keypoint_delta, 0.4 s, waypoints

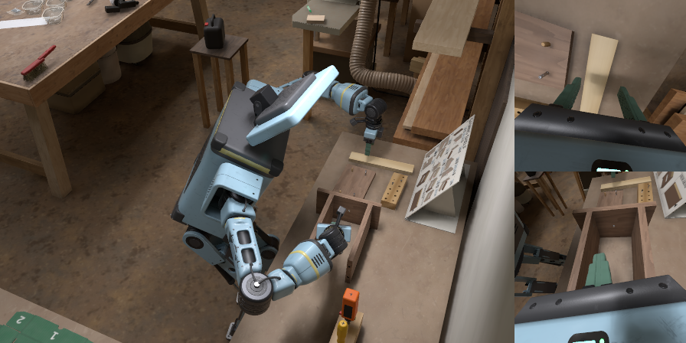R 201 1360 1179, 13 58 81, 99 0 -16, 0. L 419 1455 1705, -2 100 1, 39 0 92, 67. Base. Camera 2312, -3 68 73, 100 5 0

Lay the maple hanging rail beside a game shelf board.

R500500500499500500499500500 L595481450422482533422483533 B500500500
